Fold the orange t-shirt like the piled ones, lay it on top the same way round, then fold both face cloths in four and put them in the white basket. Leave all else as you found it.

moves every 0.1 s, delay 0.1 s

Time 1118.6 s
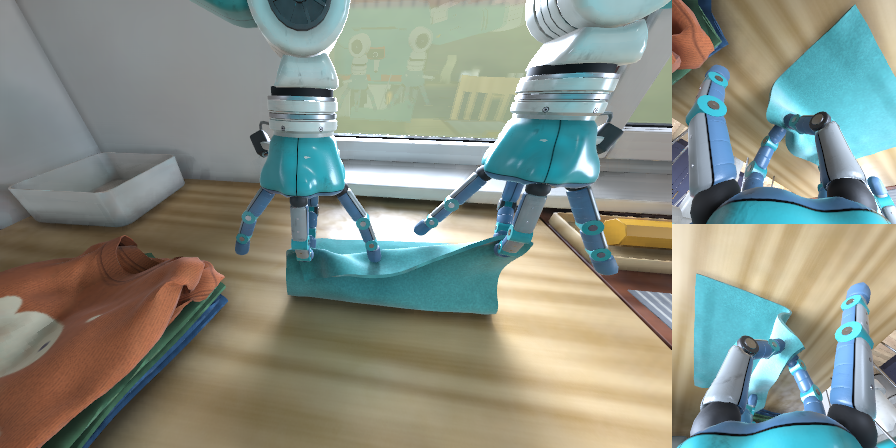C535 R545542301498599485456486411000t500493620i583500619m500504619r417500619e612471286 L492546304498599485505515599001t500508621i575500622m500494620r425500622e429463301 E500535

R500503514497501500500 L500502510497495502500
R501504514497500500500 L501504511497495501500
R501506514497500501500 L501505511497495501500
R501507513496501501500 L500505511497495502500
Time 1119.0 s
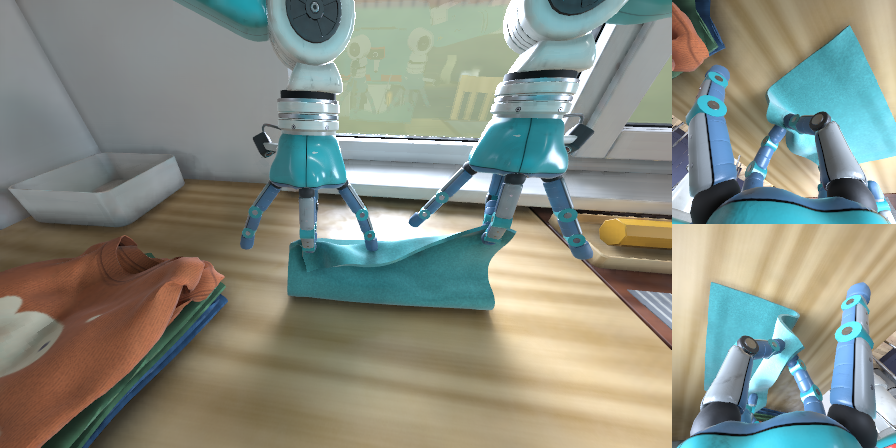C535 R545544308498598481456482412000t500493620i583500619m500504619r417500619e609473288 L493547309497598481497519598001t500508621i575500622m500494620r425500622e431466301 E500535

R501507513496501500500e491504505 L500506510497495502500
R500507512497501500500 L500506510497495502500
R500507512497501500500 L500506509496495502500
R500508511497500500500 L501506509497496501500
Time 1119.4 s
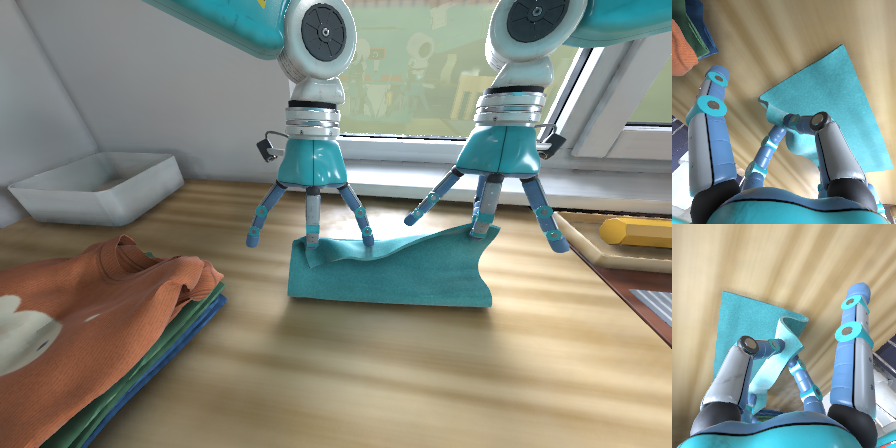C535 R545547313497597475455476414000t500493620i583500619m500504619r417500619e606475290 L493550314496597476489524597001t500508621i575500622m500494620r425500622e434470301 E500535

R501508511497500500500 L501506508497497501500
R500508510497501500500 L500506508497497501500
R500509510497501501500 L500507508497497501500
R500510510497500501500 L500508507497498502500
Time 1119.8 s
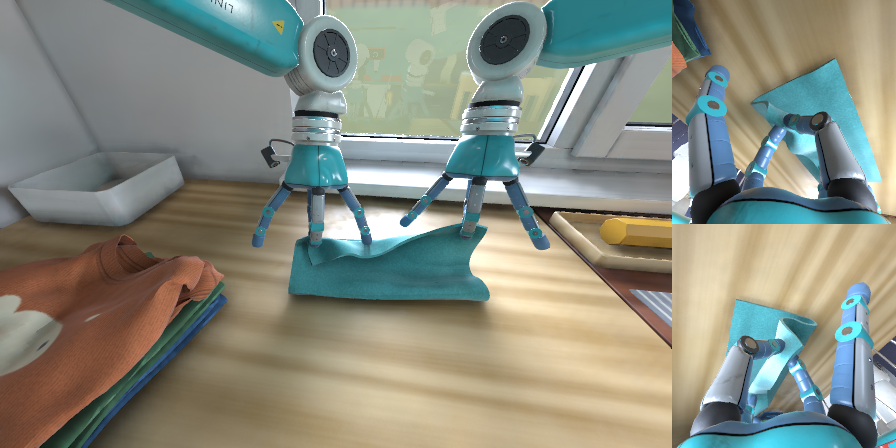C535 R546551318496595470454472416000t500493620i583500619m500504619r417500619e602479291 L493553318496595470484529594001t500508621i575500622m500494620r425500622e437474300 E500535

R501510510497500500500 L500508507497498502500
R501509508497501500500 L501507506497498501500
R500508506497501500500 L500506504498498501500
R500506504498500500500 L500504503499499501500
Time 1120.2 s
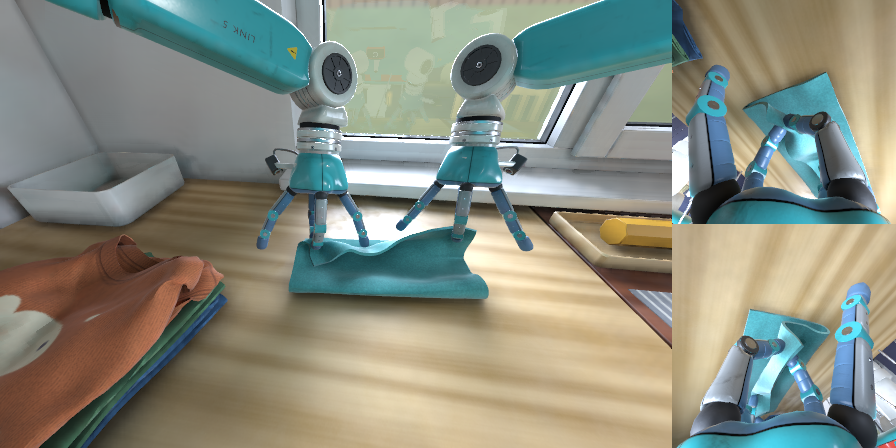C535 R546556323495594465454467418000t500493620i583500619m500504619r417500619e597483293 L493557321495594465480533592001t500508621i575500622m500494620r425500622e442480299 E500535

R500504502499500500500 L500503502499499500500
R500501501 L500501501499499500500
hold
hold
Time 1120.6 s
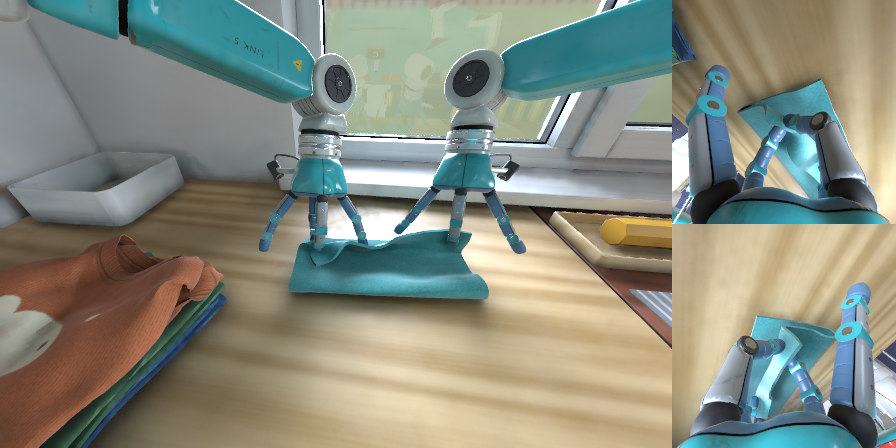C535 R546558324495593463453465419000t500493620i583500619m500504619r417500619e595485293 L493559322495593463478535591001t500508621i575500622m500494620r425500622e444482299 E500535

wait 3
R500499499
hold
L500498499501498500500
L500497499502495501500
L499497500503493501500
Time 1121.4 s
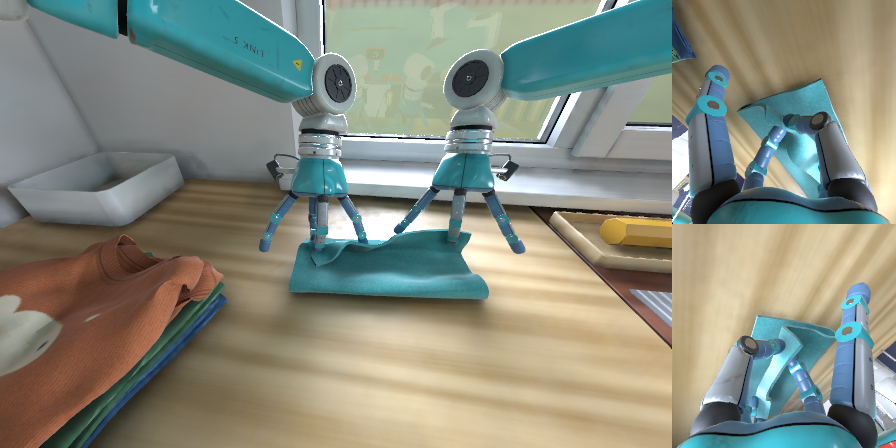C535 R546558324495593463453465419000t500493620i583500619m500504619r417500619e595485293 L493559322495593464476534591001t500508621i575500622m500494620r425500622e444482299 E500535

L499497499503491501500
L499496499504488501500
L499496499505487501500
L499496500506486501500
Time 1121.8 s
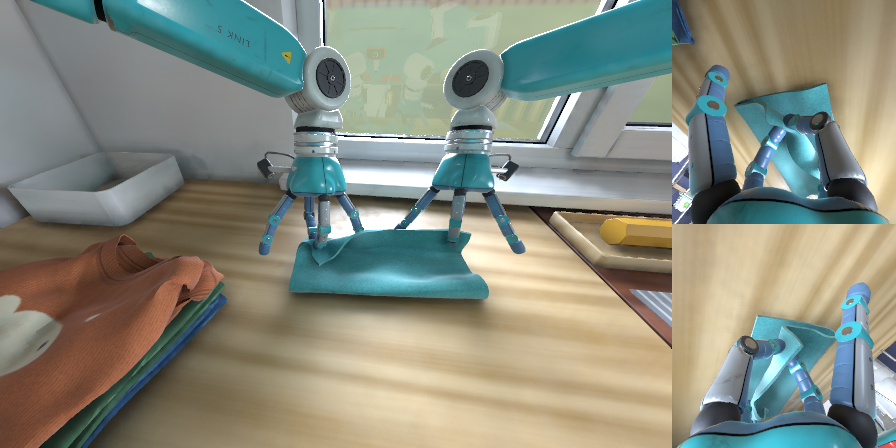C535 R546558324495593463453465419000t500493620i583500619m500504619r417500619e595485293 L493558322499595468462529588001t500508621i575500622m500494620r425500622e440479300 E500535

L499496499505486501500
L499496499505486501500
L498497500505486502500
L499497499505486501500
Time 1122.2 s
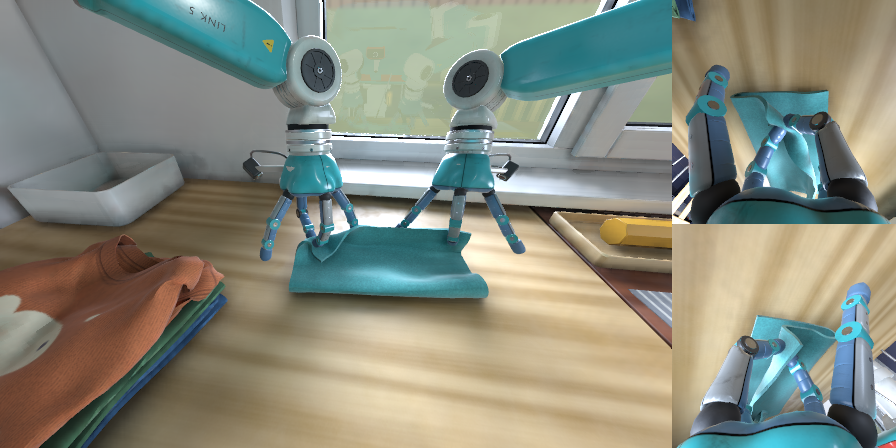C535 R546558324495593463453465419000t500493620i583500619m500504619r417500619e595485293 L493557322503597476444521580001t500508621i575500622m500494619r425500622e435475301 E500535

L499498499504486501500
L498499499503486500500
L498498500502485498500
L499498500501485497500
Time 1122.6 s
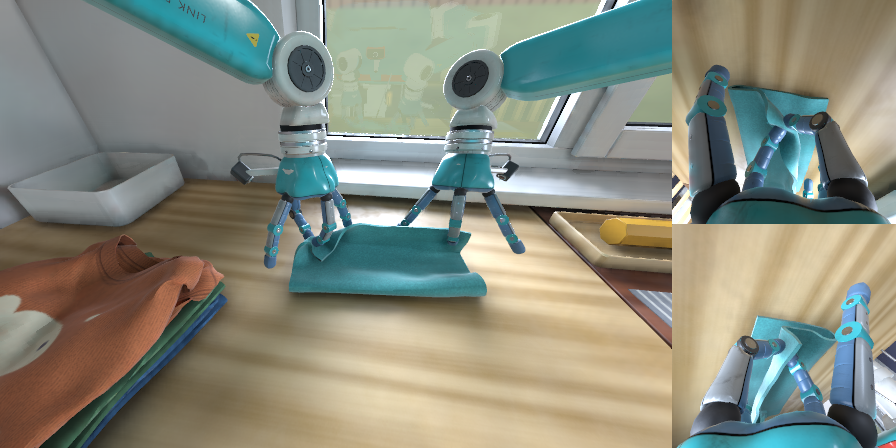C535 R546558324495593463453465419000t500493620i583500619m500504619r417500619e595485293 L492557322507598483428517567001t500508621i575500622m500494619r425500622e432472301 E500535

L499499499501486498500
L498499499501486498500
L498499500501485498500e494493500
L498499499501485498500
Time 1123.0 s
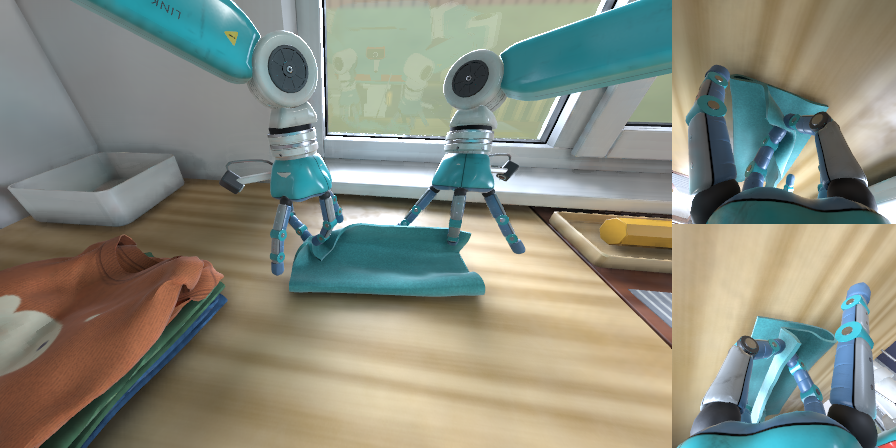C535 R546558324495593463453465419000t500493620i583500619m500504619r417500619e595485293 L492557323514598486415519550001t500508621i575500622m500494619r425500622e428470301 E500535

L499499499501485498500
L499499499501485497500
L498499499501486497500
L498499499501487498500
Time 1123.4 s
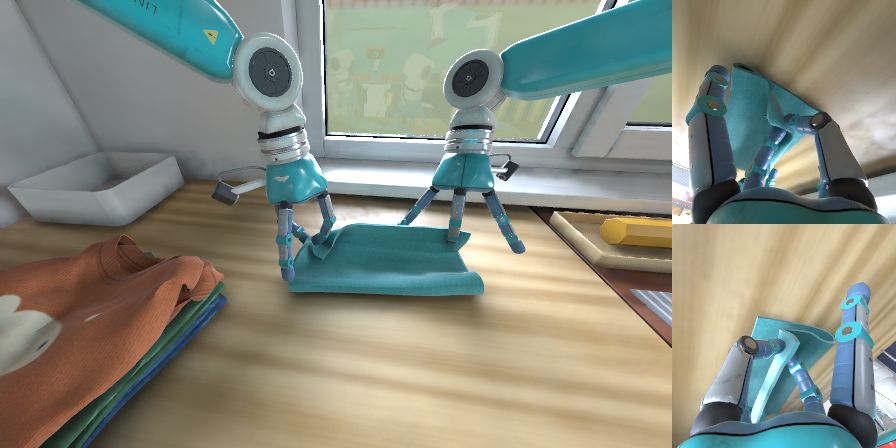C535 R546558324495593463453465419000t500493620i583500619m500504619r417500619e595485293 L492557323520598492407522530001t500508621i575500622m500494619r425500622e425467301 E500535

L499499500501489499500
L499499499500491499500
L499499499500494499500
L499498499500497499500
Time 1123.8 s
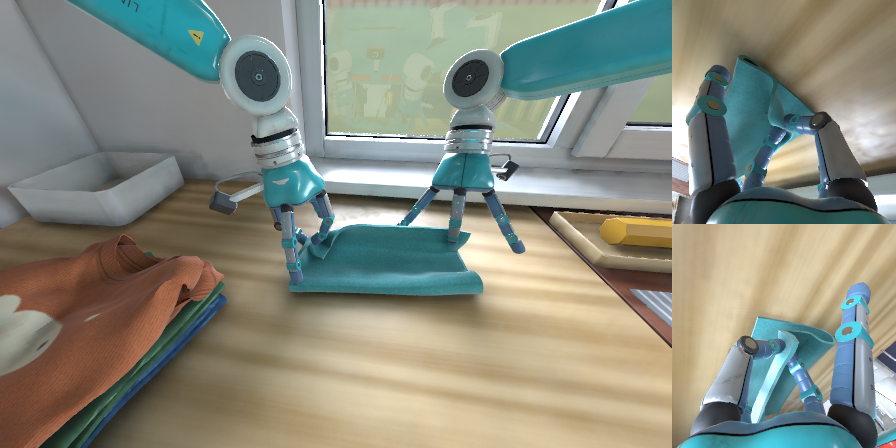C535 R546558324495593463453465419000t500493620i583500619m500504619r417500619e595485293 L491557323523597496404524516001t500508621i575500622m500494619r425500622e424466301 E500535

hold
hold
hold
R501499499499500500500 L500500499
L500500498501500501500
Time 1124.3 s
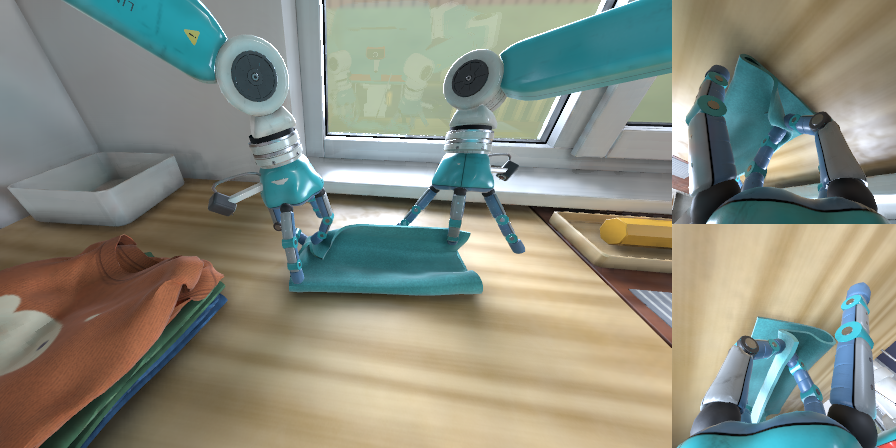C535 R546558324495593463453465419000t500493620i583500619m500504619r417500619e595485293 L491557323524597496404524514001t500508621i575500622m500494619r425500622e423465301 E500535

R500500497499500500500 L499501497501501501500
R500500496498500500500 L500501497
R500501496497500500500 L500501497501502501500
R500501497497500501500 L500502496
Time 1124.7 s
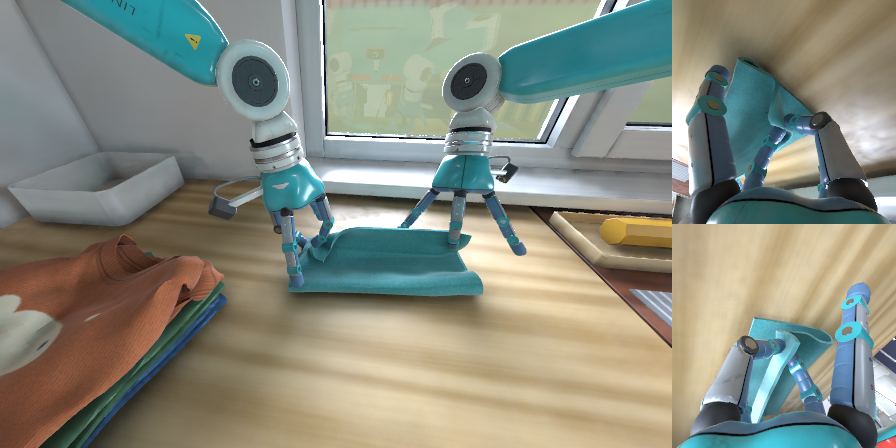C535 R546559323495592460454463420000t500493620i583500619m500504619r417500619e594486293 L491558322523597496404523516001t500508621i575500622m500494619r425500622e424465301 E500535

R500501496498500501500 L500502495501502501500
R500501496498500500500 L500502495501502501500
R500501496498500500500 L500501496501502501500
R500501496498500500500 L500501497
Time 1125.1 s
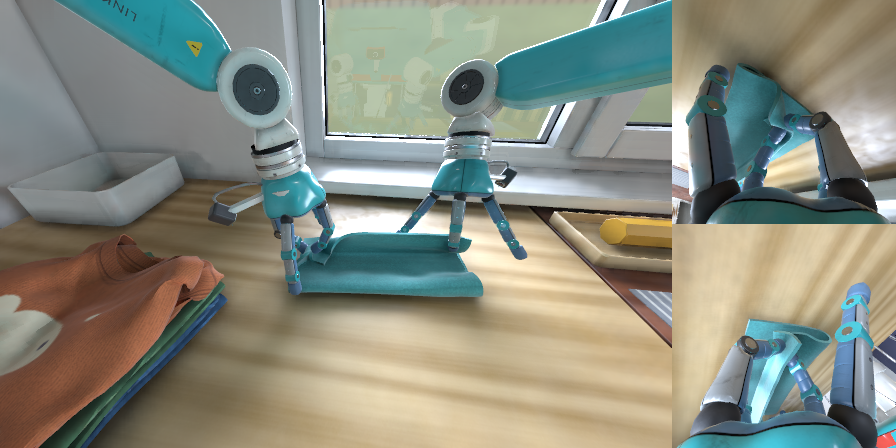C535 R546560322494590457454459421000t500493620i583500619m500504619r417500619e594487293 L491559320522598497404522519001t500508621i575500622m500494619r425500622e425465301 E500535

R500500497498500501500 L500500497500501501500
R500500498 L499500497
hold
hold
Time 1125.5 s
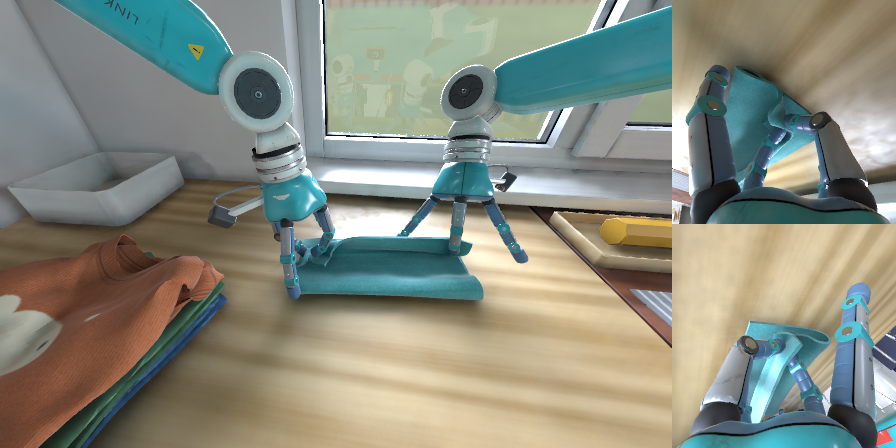C535 R545561321493589455454457422000t500493620i583500619m500504619r417500619e593488293 L491560320521598497404521521001t500508621i575500622m500494619r425500622e426465301 E500535

hold
R500498499502500499500t500513492m500482487 L500498500501502502500
R500498499505500499500t500512492i503500498 L500498500502504504500
R500498499506500499500t500508495i504500497m500488492r496500497 L500498500502505505500t500492495i505500498m500511494r495500497
R500498499506500499500t500499500i509500493m500501500r494500496 L500498499502505505500t500500499i512500494m500499500r487500493
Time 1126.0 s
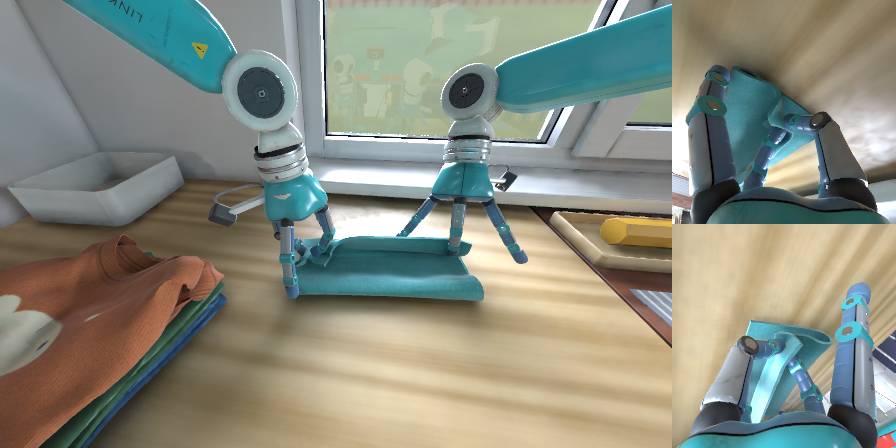C535 R545560321494591458454460421000t500493620i583500619m500505619r417500619e595488293 L491560320518598498404518524001t500508621i575500622m500494619r425500622e427465301 E500535

R500498500506500499500t500493503i508500494m500510504r489500492e505492500 L499499500502504504500t500506502i518500489m500491504r484500491
R501498501507500499500t500491503i513500489m500512504r490500492 L498499500501503503500t500508502i515500490m500489504
R501498501507500500500t500491502m500512503 L498498500500502503500t500508502i510500492m500489503r491500493
R501498501507500500500t500495500m500507501r494500495 L498498501501502503500t500505501i504500496m500493501r494500495
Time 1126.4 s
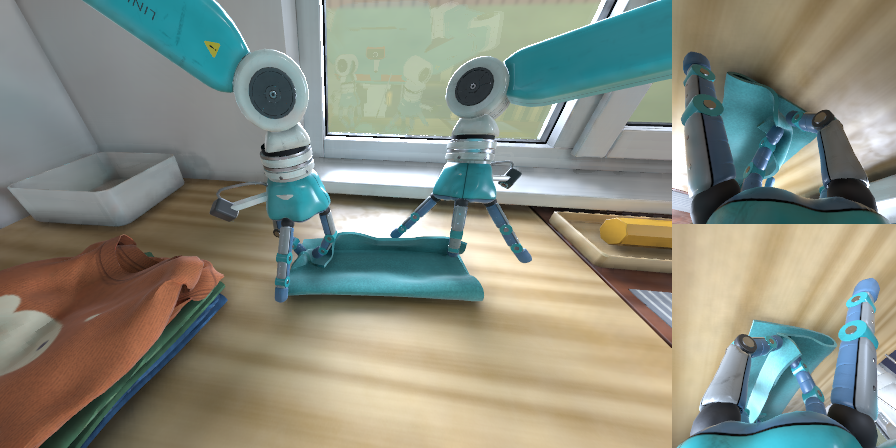C535 R546560321496594467453469417011t500487623i589500615m500512622r409500613e597485292 L491560320512599499405511530013t500514623i592500613m500488622r410500614e430464301 E500535

R501498501507500499500t500497500m500504500 L499499501501503502500t500503500
R501498501507500499500t500498500i503500497m500502500r497500497 L498499501501503502500i502500498m500498500
R501499502506500499500i503500497r498500498 L497499502500503502500i502500498r499500499
R502499504505500499500m500501500r499500499 L497499503500504503500i502500498
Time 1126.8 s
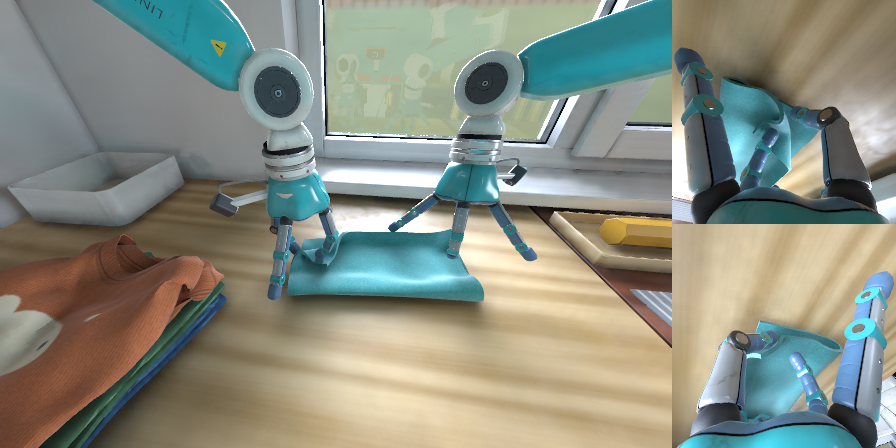C535 R546560323497597477453478414024t500481623i593500611m500519623r405500609e600483291 L490560321508600500406508533025t500519623i593500611m500481623r404500609e431463301 E500535

R502499505504500499500 L497500504501504502500i502500498
R502499505504500500500t500499500m500501500 L496499505501504502500t500501500i502500498m500499500r499500499
R503499506504500500500 L495499506500504502500i502500498
R503499506504500500500 L496499506500504502500i504500496
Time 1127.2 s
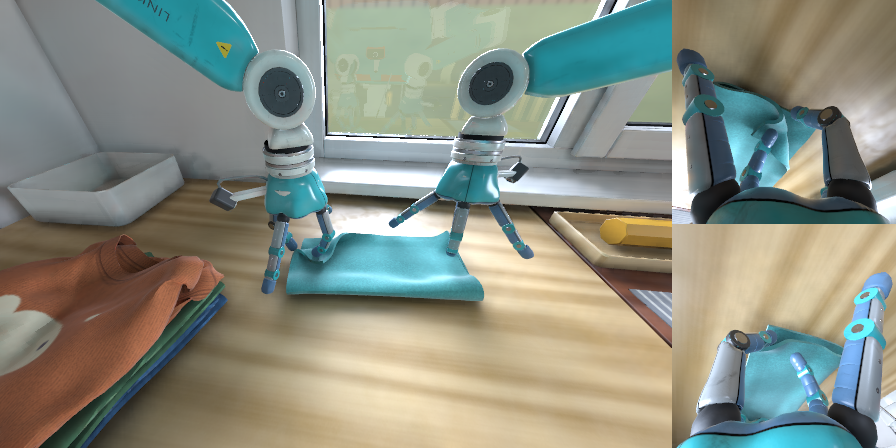C535 R547561325498599483453484413026t500480623i593500612m500520623r403500608e601482291 L488560323504600500408504539027t500520623i592500612m500480623r405500610e432464301 E500535

R502499506504500499500 L496499506501504502500
R502498506504500499500 L496499506501504502500
R502498506504500499500 L495499506501504502500
R502499506504500500500 L496499506501503502500m500500499
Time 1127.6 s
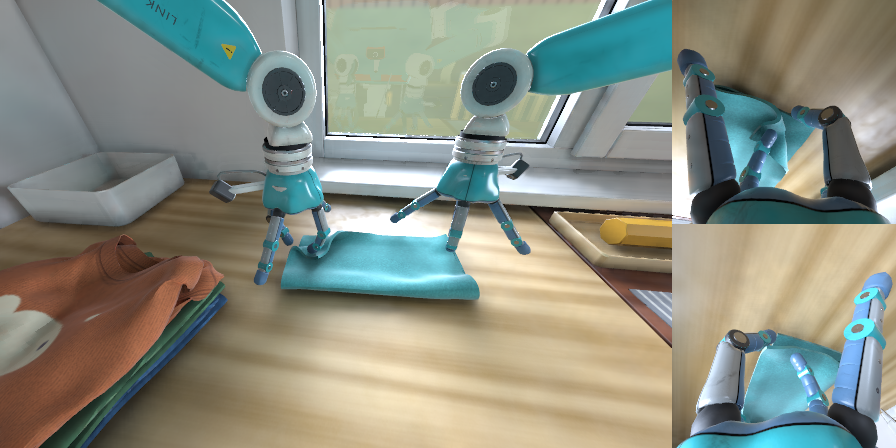C535 R548561328499599489453490412027t500479623i593500612m500520623r403500608e601482291 L486561326501600500411501545028t500520623i592500612m500479624r405500610e432465301 E500535

R502499505503500500500 L496499506500503501500
R503498505503500500500 L496499506500504500500
R502498506 L495498506500504500500
R502497506502500500500 L496498506500504500500m500501500
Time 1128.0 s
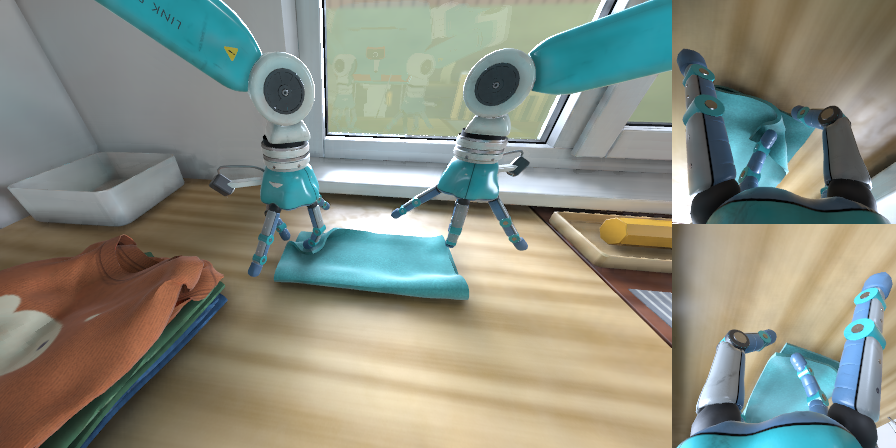C535 R549561331499600494453494412027t500479623i593500612m500520623r403500608e602481291 L484561329500600501413500549029t500520623i592500612m500479623r405500610e432466301 E500535

R502497506502500499500 L496498506500503500500
R502498506502500499500 L496498506500503500500
R502498505502500500500 L496498506500504500500
R502498505502500500500 L496498506501504500500
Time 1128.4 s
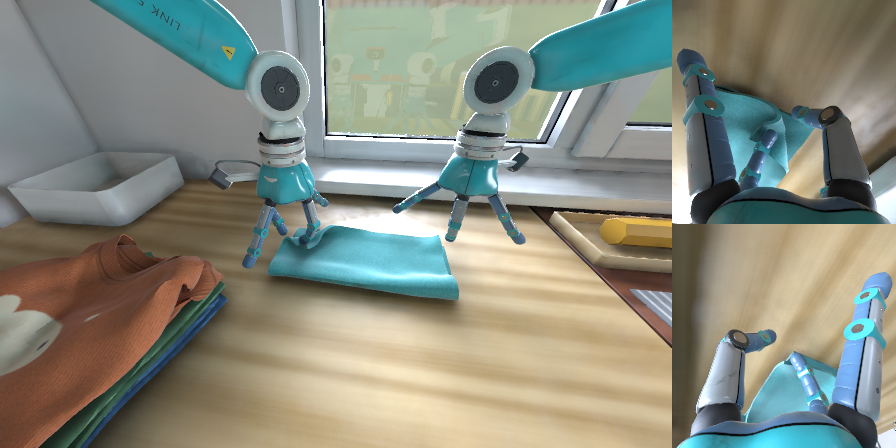C535 R550560334500600497453497412027t500479623i593500612m500520623r403500608e601481291 L483560332500600500416500554028t500520623i592500612m500479623r405500610e431467301 E500535

R502498506502500500500 L496498506501504500500
R502498506502500500500 L496498505500503500500
L497498503500502500500
hold
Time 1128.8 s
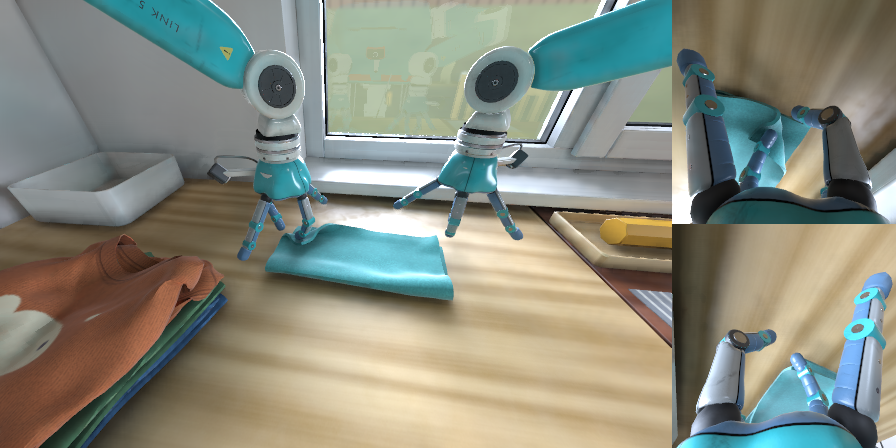C535 R551560337500600499453500412027t500479623i593500612m500520623r403500608e601481291 L481560334500600501419500559028t500520623i592500612m500479623r405500610e430468301 E500535

R500498499
hold
hold
hold
R501494499500502500500t500499500m500502500 L499494500500502500500t500501500m500499500
